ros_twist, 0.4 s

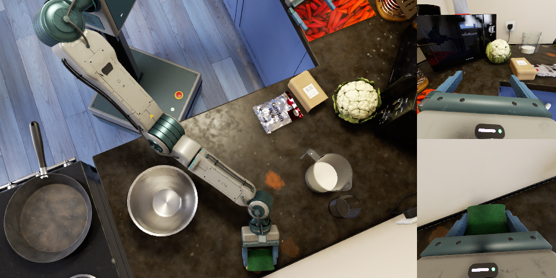R 805 -592 22, 35 -74 -57, -90 -43 0, 83. L 698 255 118, 84 -51 -19, -54 -83 -15, 110. Camera 613 -562 1243, -9 22 -97, 93 38 0

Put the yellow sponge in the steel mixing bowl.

right_twist: {linear: {x: 0.048, y: 0.052, z: -0.002}, angular: {x: 0.00, y: 0.01, z: 0.36}}
right_gripper: {position: 0.082}
left_twist: {linear: {x: 0.000, y: 0.003, z: -0.001}, angular: {x: 0.00, y: 0.00, z: 0.00}}
left_gripper: {position: 0.110}
